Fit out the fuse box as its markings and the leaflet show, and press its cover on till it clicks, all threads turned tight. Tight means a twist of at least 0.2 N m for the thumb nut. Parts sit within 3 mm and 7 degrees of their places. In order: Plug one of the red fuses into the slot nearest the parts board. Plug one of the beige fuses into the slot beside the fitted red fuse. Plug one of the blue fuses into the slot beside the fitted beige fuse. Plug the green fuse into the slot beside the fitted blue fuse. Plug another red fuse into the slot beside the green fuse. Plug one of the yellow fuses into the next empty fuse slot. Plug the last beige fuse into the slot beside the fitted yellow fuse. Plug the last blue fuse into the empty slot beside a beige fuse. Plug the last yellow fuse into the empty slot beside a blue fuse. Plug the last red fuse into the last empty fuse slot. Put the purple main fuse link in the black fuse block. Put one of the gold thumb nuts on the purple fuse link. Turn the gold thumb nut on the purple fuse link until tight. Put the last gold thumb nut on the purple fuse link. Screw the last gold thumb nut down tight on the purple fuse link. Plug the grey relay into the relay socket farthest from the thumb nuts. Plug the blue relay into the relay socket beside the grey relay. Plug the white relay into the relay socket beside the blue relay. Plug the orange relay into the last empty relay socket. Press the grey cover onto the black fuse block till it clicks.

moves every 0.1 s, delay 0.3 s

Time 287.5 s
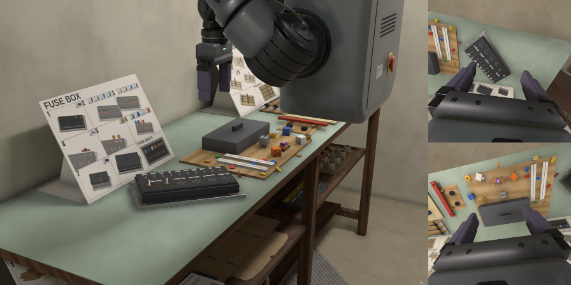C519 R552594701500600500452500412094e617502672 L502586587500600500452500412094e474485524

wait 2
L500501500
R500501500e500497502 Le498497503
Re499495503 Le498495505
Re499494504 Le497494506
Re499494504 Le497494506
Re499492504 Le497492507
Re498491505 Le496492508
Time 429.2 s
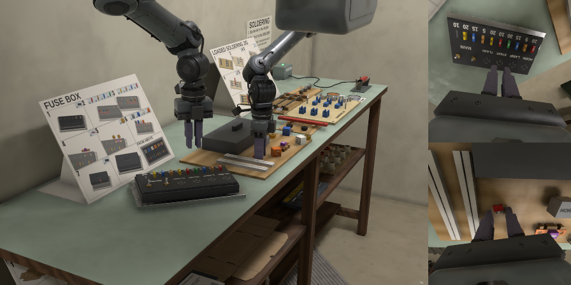C519 R540660676500600500529500596028e582556730 L488627608500600500596500528014e449520558

hold
R500498500 L503500500501499498500
R500493500 L508499502503498496500
R496487494498497502500 L515499504506495492500
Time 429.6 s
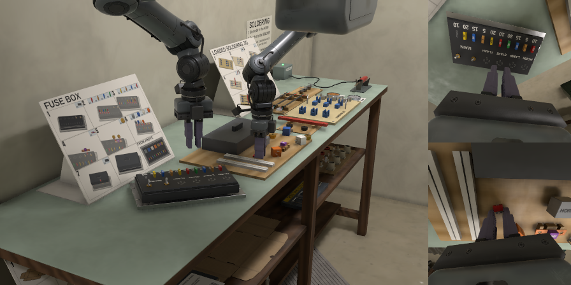C519 R540660676500600500529500596018e582556730 L488627608500600500596500528014e449520558

R491481486496491506500 L523498508509493486500
R485477474493484512500 L529498508510491482500
R478475463491477518500 L532497509511490480500
R474474456491473523500 L534496510511490479500
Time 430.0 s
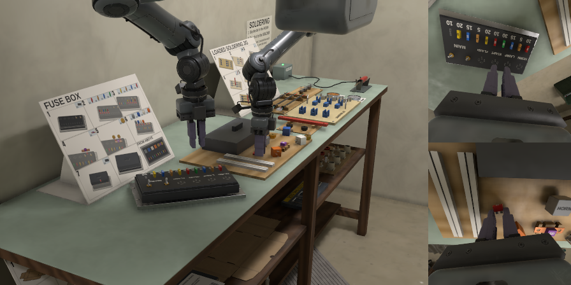C519 R539656676499600499527501596018e582554731 L492627609507600505595492531014e449521553

R472473452493472527500 L533495510510491479500
R471472452495472529500 L531495511509492479500
R471471453496474530500 L527496511508492480500
R475474459498478528500e502508494 L520497511506494484500
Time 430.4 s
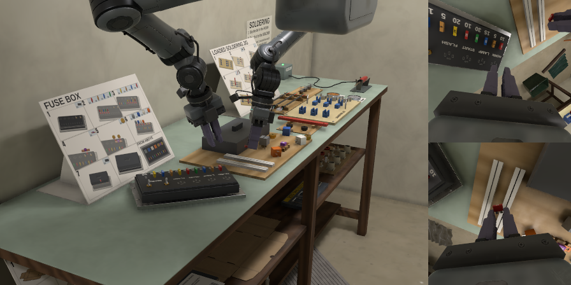C519 R531646661477596484493515599018e587552733 L505625613532592523583461540014e452527539

R481480469500484523500 L512499509504496490500
R487487480500490516500 L505500508503498495500
R494495490500495508500
R498498497 L500500501500500499500
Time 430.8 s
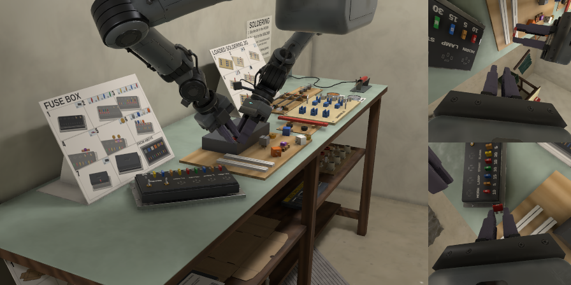C519 R519634641450579464451509587018e589554732 L517624618553576537563435543014e455533531

hold
R500500500
hold
hold
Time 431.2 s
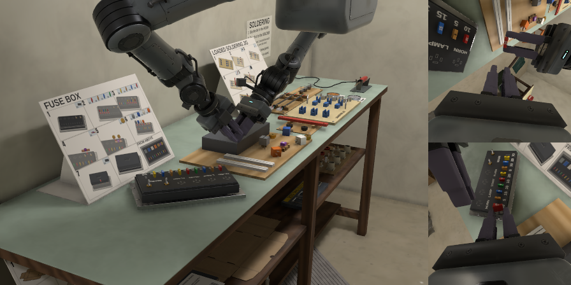C519 R516630635443571459442501582018e589556730 L518624620556573540559431542014e456535531

L498502508
L495504517
L493505524e496503523
L491506525501500499500e496502525
L492506522e498504520
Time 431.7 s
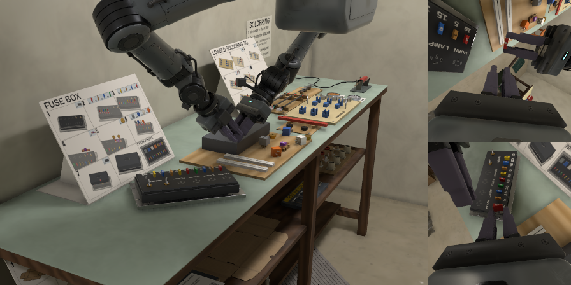C519 R516631635443571459442501582018e589556730 L518624622556573540559431542014e455536535

L494505516500500500500
L498503509
L499501503500500500486
hold
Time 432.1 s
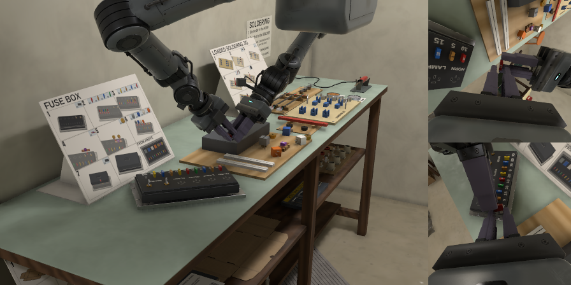C519 R516631635443571459442501582018e589556730 L514627632557572540559430542014e454537543

hold
hold
hold
hold
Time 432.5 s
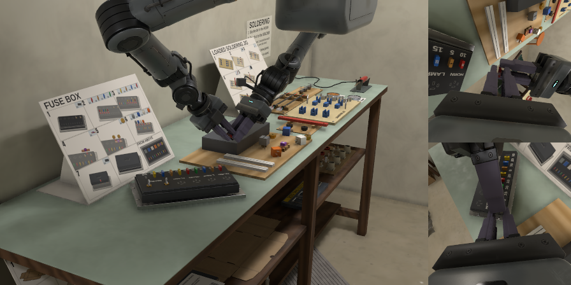C519 R516630635443571459442501582018e589556730 L514627633557572540559431542014e454537544

R500500500500500500510
R500500500500500500509
hold
hold
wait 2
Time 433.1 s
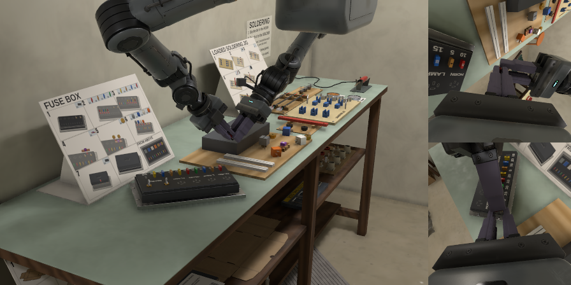C519 R516630635443571459442501582018e589556730 L514627633557572540559431542005e454537544

hold
R503498502 L497497498
R509495507499502498500 L493495496499500501500
R519495516495508493500 L487495494499501503500
R528496526492513489500 L482496492499502505500
R536499534490519485500 L477501490497503507500
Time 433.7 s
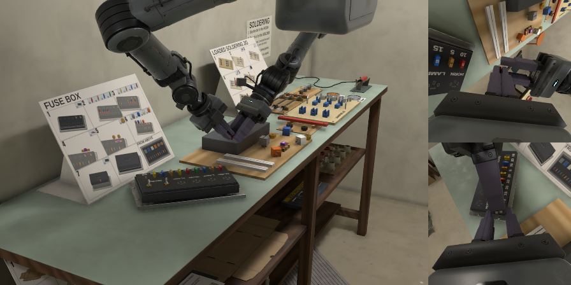C519 R516630635443571459442501582027e589556730 L513627633557572540559431542005e454537544

R542502539489524481500 L474506489496503510500
R544503541488526480500 L472509490496504511500
R544503541489527481500 L471509490496504511500
R544504542490528482500 L471509489495504511500
